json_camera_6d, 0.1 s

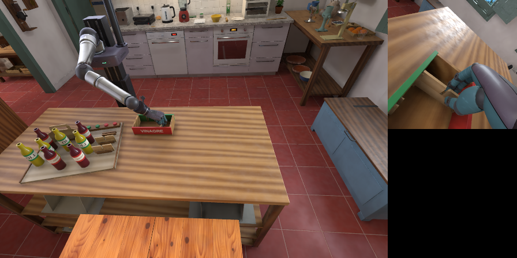R -211 -33 1212, 18 70 69, 98 -13 -13, 3, tips 15 38 124, 24 56 125, 6 55 126, -10 43 56, -22 41 51. Base. Camera 860, -7 -72 -69
{"arm": {"position": [-0.211, -0.033, 1.212], "rotation": [0.005, -0.700, 0.715, 0.983, -0.127, -0.132], "gripper": 0.003, "thumb": [0.015, 0.038, 0.124], "index": [0.024, 0.056, 0.125], "middle": [0.006, 0.055, 0.126], "ring": [-0.010, 0.043, 0.056], "little": [-0.022, 0.041, 0.051]}, "base": [0.000, 0.000, 0.000]}

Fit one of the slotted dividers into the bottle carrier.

{"arm": {"position": [-0.211, -0.033, 1.211], "rotation": [0.006, -0.700, 0.714, 0.983, -0.127, -0.132], "gripper": 0.014, "thumb": [0.015, 0.031, 0.124], "index": [0.024, 0.064, 0.125], "middle": [0.006, 0.062, 0.126], "ring": [-0.010, 0.041, 0.060], "little": [-0.022, 0.041, 0.054]}, "base": [0.000, 0.000, 0.000]}
